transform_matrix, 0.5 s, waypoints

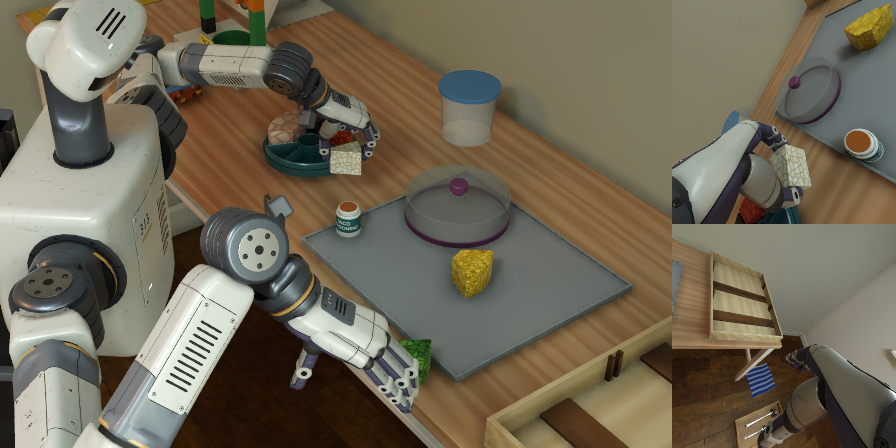R 437 -331 334, 0 0 -100, 100 0 0, 96, tips 15 -12 123, 21 106 124, 4 106 125, -13 107 122, -28 104 102. L 359 475 115, -5 20 -98, -97 -25 0, 51, tips 15 -12 124, 24 -78 125, 7 -78 125, -10 -42 56, -22 -42 51. Base. Camera 507 -1153 1156, -8 80 -59, 100 10 -1
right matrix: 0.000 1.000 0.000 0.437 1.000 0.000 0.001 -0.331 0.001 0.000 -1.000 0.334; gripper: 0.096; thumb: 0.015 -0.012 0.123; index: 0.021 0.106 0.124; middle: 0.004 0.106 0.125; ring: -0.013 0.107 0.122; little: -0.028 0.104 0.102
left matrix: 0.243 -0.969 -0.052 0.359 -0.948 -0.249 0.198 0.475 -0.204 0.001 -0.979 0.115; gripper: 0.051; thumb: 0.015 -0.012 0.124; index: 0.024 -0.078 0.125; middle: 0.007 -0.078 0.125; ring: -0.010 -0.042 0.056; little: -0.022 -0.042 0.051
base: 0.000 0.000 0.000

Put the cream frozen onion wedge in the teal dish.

right matrix: 0.000 1.000 0.000 0.437 1.000 0.000 0.000 -0.332 0.000 0.000 -1.000 0.334
left matrix: -0.339 -0.938 0.075 0.329 -0.916 0.347 0.200 0.569 -0.214 -0.001 -0.977 0.115; gripper: 0.036; thumb: 0.016 -0.036 0.120; index: 0.022 -0.065 0.123; middle: 0.006 -0.065 0.122; ring: -0.010 -0.043 0.056; little: -0.021 -0.041 0.051
